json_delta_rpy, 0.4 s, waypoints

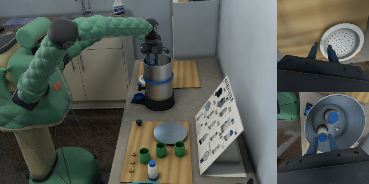R 730 -33 284, 0 1 -100, 91 41 0, 35. L 729 314 70, 0 0 -100, -42 -91 -1, 32. Base. Camera 832 -1430 984, -12 84 -53, 99 9 -8

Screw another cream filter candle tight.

{"right": {"position": {"x": -0.2, "y": 2.0, "z": 0.0}, "rotation": {"roll": -0.2, "pitch": 0.2, "yaw": 53.4}}, "left": {"position": {"x": -0.3, "y": 0.4, "z": -0.2}, "rotation": {"roll": -0.1, "pitch": -0.1, "yaw": -0.5}}}
